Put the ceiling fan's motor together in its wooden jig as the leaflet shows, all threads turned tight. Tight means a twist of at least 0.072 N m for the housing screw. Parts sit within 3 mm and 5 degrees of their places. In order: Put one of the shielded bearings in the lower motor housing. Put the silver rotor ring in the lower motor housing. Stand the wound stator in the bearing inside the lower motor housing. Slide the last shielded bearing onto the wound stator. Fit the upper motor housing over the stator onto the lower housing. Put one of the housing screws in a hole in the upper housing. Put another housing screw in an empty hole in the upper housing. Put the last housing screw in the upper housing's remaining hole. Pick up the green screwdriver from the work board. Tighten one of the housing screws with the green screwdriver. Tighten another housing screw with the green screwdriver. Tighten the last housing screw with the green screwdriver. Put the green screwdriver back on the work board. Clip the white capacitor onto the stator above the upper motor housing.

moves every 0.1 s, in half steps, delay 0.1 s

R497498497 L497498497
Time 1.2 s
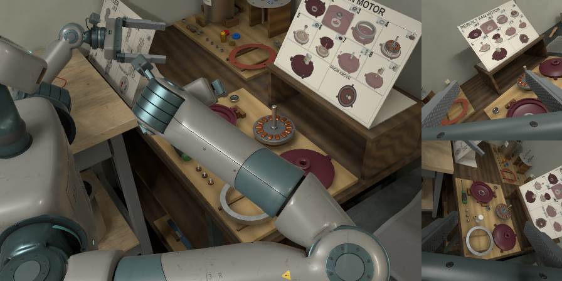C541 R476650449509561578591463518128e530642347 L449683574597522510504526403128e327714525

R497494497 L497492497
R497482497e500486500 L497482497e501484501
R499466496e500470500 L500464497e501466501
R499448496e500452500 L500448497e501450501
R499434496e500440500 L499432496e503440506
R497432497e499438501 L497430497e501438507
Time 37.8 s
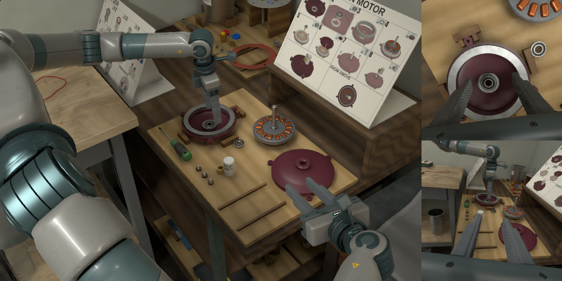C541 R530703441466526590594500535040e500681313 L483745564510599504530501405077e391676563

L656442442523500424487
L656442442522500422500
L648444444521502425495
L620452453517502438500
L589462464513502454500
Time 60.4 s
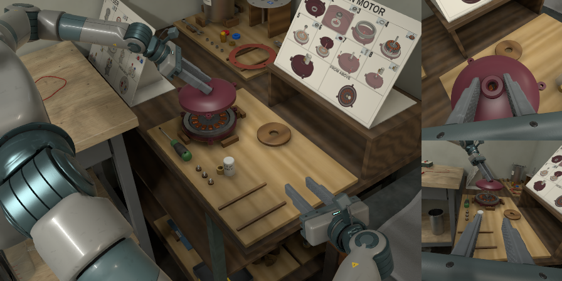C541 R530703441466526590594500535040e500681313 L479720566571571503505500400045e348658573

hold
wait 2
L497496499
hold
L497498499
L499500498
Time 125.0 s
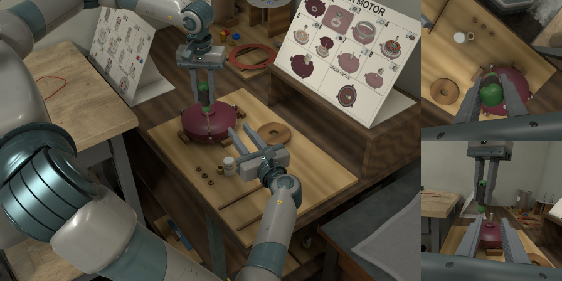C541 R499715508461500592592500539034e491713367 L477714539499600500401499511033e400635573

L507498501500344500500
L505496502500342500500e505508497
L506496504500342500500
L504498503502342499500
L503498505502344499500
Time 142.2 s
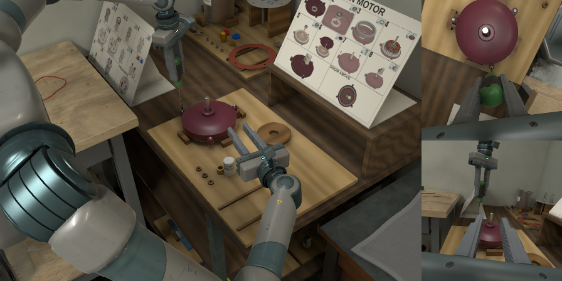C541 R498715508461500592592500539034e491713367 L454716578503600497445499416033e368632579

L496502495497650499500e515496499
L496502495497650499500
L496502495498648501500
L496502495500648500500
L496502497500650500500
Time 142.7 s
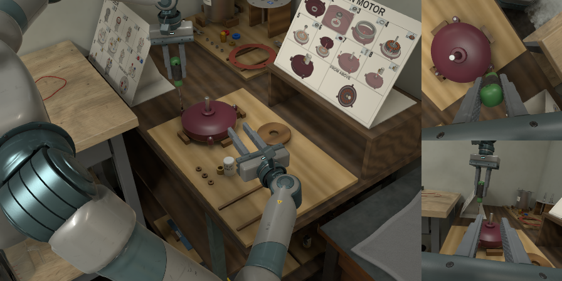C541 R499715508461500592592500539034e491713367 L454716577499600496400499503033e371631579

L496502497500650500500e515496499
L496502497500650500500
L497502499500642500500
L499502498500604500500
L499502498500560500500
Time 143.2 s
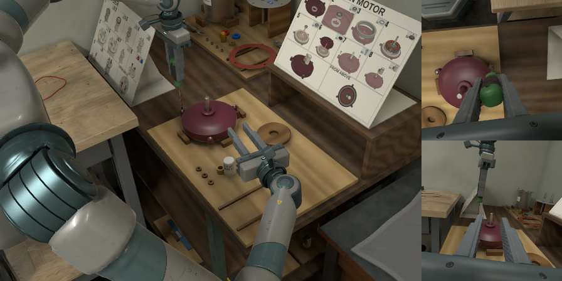C541 R498715508461500592592500539034e491713367 L453716577496600499442499582033e372631579

hold
hold
hold
hold
L498490496
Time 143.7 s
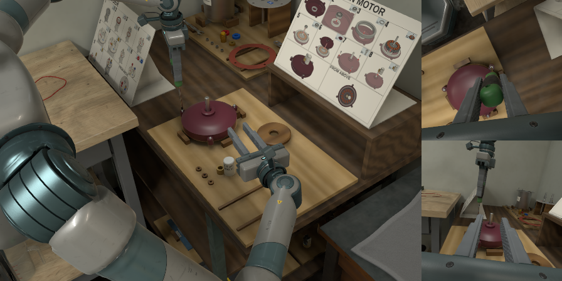C541 R499715508461500592592500539034e491713367 L453716578496600500475499597033e373631579

L498480496500492500500
L498478496500452500500
L498482496500406500500
L500490496500370500500e500496500
L502494495500352500500
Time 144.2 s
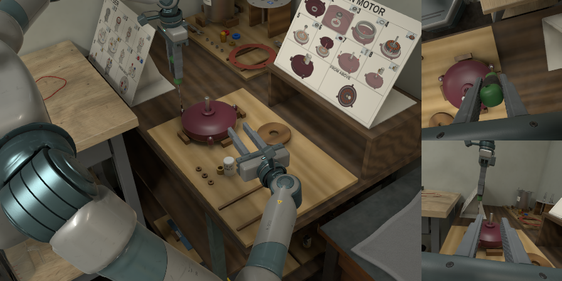C541 R499715508461500592592500539034e491713367 L453714577496600499447499585033e372630579

L502496495500346500500
L502496495500344500500
L500496496500346500500
L501496497500346500500e494498501
L501498497500348500500
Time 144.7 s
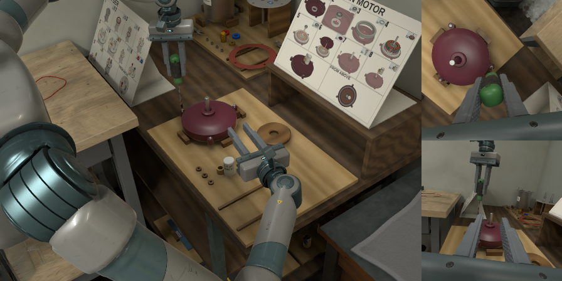C541 R499715508461500592592500539034e491713367 L454713577499600496400499496033e370631579

L502498499500350500500
L502496499500350500500
L502496499500350500500
L499496498500350500500
L501496497500350500500e500498500
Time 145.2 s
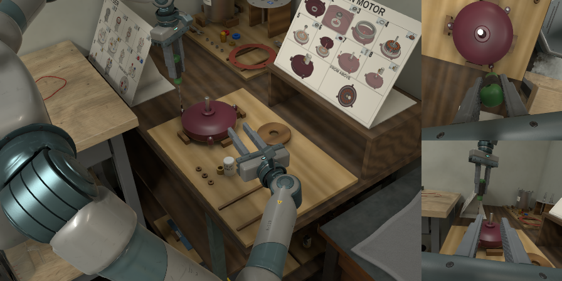C541 R499715508461500592592500539034e492713367 L454713577503600497453499412033e368631579

L499498498500350500500
L500498500502350499500
L498498501502350499500
L497500499500350500500
L497502499500350500500e511504499
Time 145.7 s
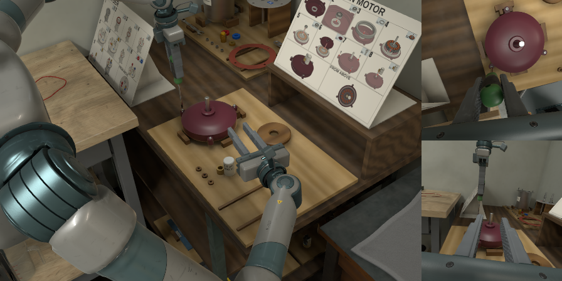C541 R499715508461500592592500539034e491713367 L454713578504600501543499410033e367631579

L497502499500350500500
L499500498500350500500
L498502496500350500500e515502499
L498504496501364502500
L496510497501406502500
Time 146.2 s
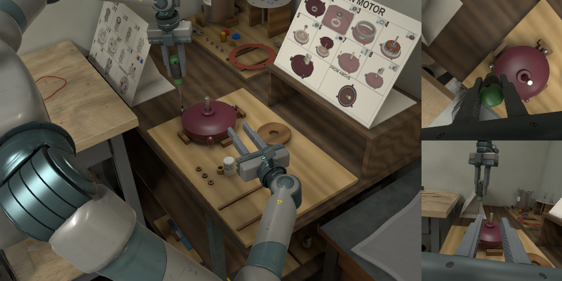C541 R499715508461500592592500539034e491713367 L454714578502600503600499491033e369632579

L498510496500448500500
L496508497
L498504496
hold
L501502497500500500500
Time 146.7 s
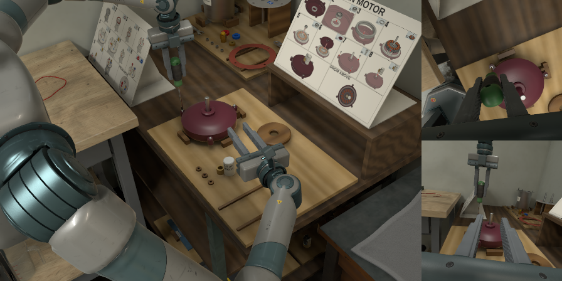C541 R498715508461500592592500539034e491713367 L453716578500600504595499532033e370632579

hold
hold
L501502497500548500500
L501502497499594498500
L501502497499630498500
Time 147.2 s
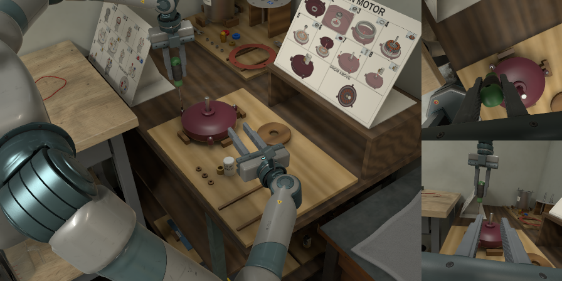C541 R499715508461500592592500539034e491713367 L454716578499600504598500521033e370632579

L500502496499644498500e489496501
L500502496499648498500
L502502495499650498500
L502502495499652498500
L501502493499652498500
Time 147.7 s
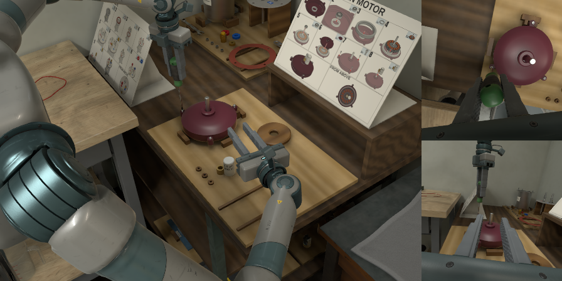C541 R499715508461500592592500539034e491713367 L454716578503600502573499432033e368632579

L499502494499652498500e504498500
L499502494499652498500
L499502494499652498500
L499502494499652498500
L499502494500652500500
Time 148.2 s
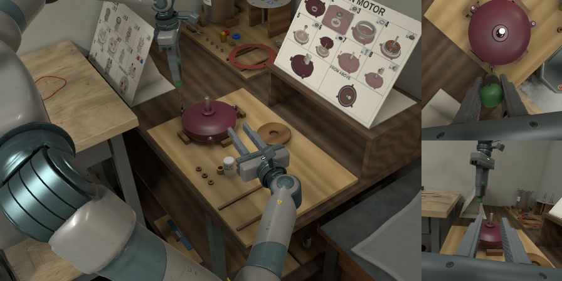C541 R499715508461500592592500539034e491713367 L454716578504600498478499402033e368631579

L499502494500654500500e515498499
L497502495500654500500
L497502495497652499500
L496502495497652499500
L496502495498654501500e517502498
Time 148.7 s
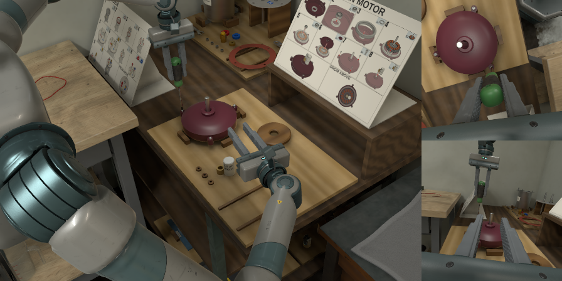C541 R499715508461500592592500539034e491713367 L454716577500600496405499469033e370631579

L496502495500658500500
L496502497500660500500
L496502497500660500500e515494499
L497502499500660500500
L497500499500646500500
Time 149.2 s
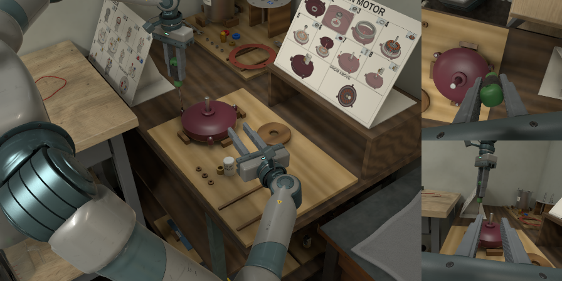C541 R498715508461500592592500539034e491713367 L453716577497600498427499569033e372631579

L497488499500602500500
L498478496500542500500
L498478496500466500500
L500484496500406500500
L499492494500368500500e500500500
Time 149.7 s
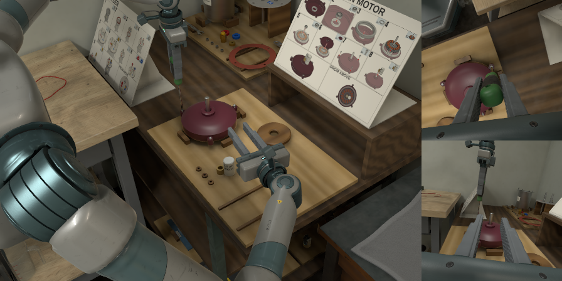C541 R499715508461500592592500539034e491713367 L453714577496600499459499591033e372630579

L502496495500352500500e500498500
L502496495500346500500
L501496497500344500500
L501496497500346500500
L501498497500348500500
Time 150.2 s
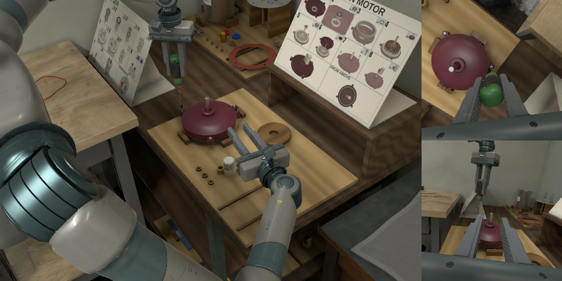C541 R499715508461500592592500539034e491713367 L453713577498600497403499523033e371630579

L501498497500348500500e494498501
L503496496500350500500
L502496499500350500500
L501496497500350500500
L500498500500350500500
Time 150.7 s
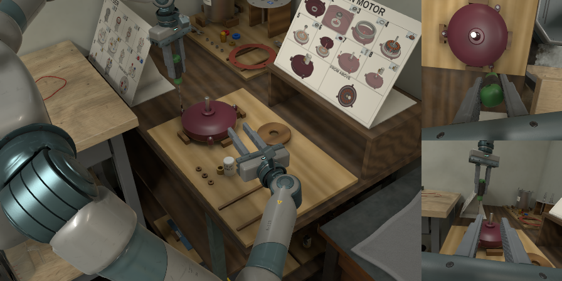C541 R499715508461500592592501539034e492713367 L454713577502600496431499428033e369630579

L499498498500350500500e496500500
L500496500500350500500
L500496500502350499500
L500498500502350499500
L497500499502350499500e511504499
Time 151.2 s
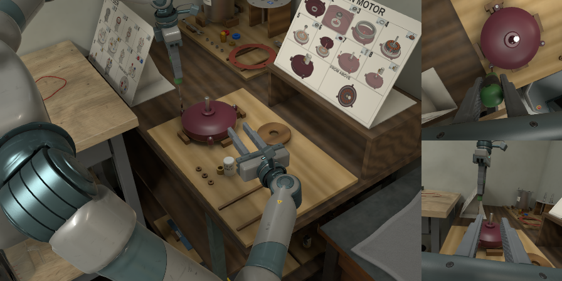C541 R499715508461500592592500539034e491713367 L454714578504600500537499407033e367630579

L497500499500350500500
L496502497500350500500
L496502497500350500500e515504499
L496502497500350500500
L498504496500370500500
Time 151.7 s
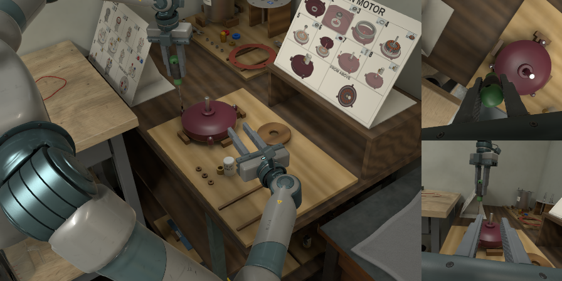C541 R499715508461500592592500539034e491713367 L454714578502600504599499484033e368631579

L498510496500414500500
L498512496
L499508498
hold
L499502498500498500500
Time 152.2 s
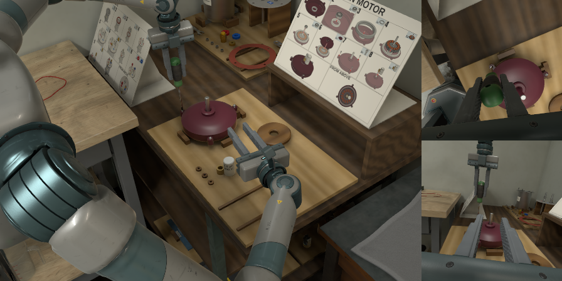C541 R498715508461500592592500539034e491713367 L453716578500600504595499531033e370632579

hold
hold
L501502497500546500500
L501502497500592500500e500498500
L501502497499630498500
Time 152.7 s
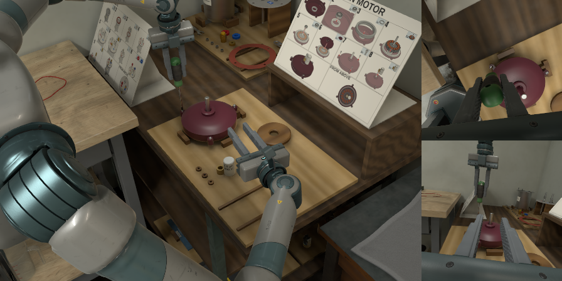C541 R499715508461500592592500539034e491713367 L454716578499600504598500522033e370632579

L500502496499644498500
L500502496499650498500e494496501
L502502495499652498500
L502502495499652498500
L502502495499652498500
